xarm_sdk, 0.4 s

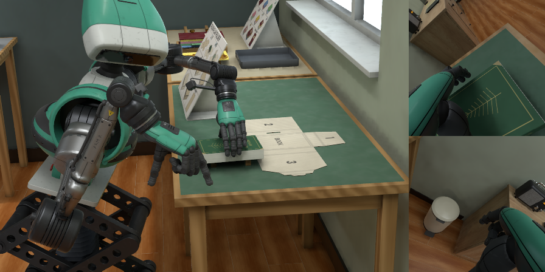R 342 -470 204, 0 0 -100, 100 0 0, 72, tips 15 -12 123, 15 105 124, 6 44 75, -9 40 67, -21 39 59. L 404 126 48, -1 0 -100, -20 98 0, 96, tips 15 31 111, 21 -125 112, 4 -125 112, -13 -125 109, -29 -121 88. Base. Camera 500 -1733 760, -8 94 -34, 100 7 -4
right.set_servo_cartesian([341.8, -470.0, 204.0, 180.0, 0.0, 90.0])
right.set_gripper_position(636)
right.move_thumb(15.1, -12.3, 123.0)
right.move_index(15.1, 105.4, 123.7)
right.move_middle(6.0, 43.7, 74.5)
right.move_ring(-9.5, 39.9, 66.5)
right.move_little(-21.2, 39.0, 59.5)
left.set_servo_cartesian([403.7, 125.6, 47.9, 179.9, -0.8, -168.4])
left.set_gripper_position(850)
left.move_thumb(15.2, 31.1, 111.3)
left.move_index(20.9, -124.8, 111.5)
left.move_middle(3.9, -125.2, 112.4)
left.move_ring(-12.6, -125.5, 109.1)
left.move_little(-29.5, -121.1, 88.2)
base.move(0.0, 0.0, 0.0)

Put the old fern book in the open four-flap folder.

right.set_servo_cartesian([341.9, -470.2, 203.9, 179.9, 0.0, 90.0])
right.set_gripper_position(638)
right.move_thumb(14.9, -11.9, 123.1)
right.move_index(15.0, 105.7, 124.2)
right.move_middle(6.0, 43.7, 74.4)
right.move_ring(-9.5, 40.0, 66.4)
right.move_little(-21.0, 38.9, 59.4)
left.set_servo_cartesian([403.5, 125.3, 42.9, 179.9, -0.8, -168.4])
left.move_thumb(15.3, 29.2, 112.7)
left.move_index(21.0, -121.3, 114.0)
left.move_middle(3.8, -122.7, 114.9)
left.move_ring(-12.6, -122.5, 111.6)
left.move_little(-28.5, -117.6, 91.7)
base.move(0.1, 0.0, 0.0)
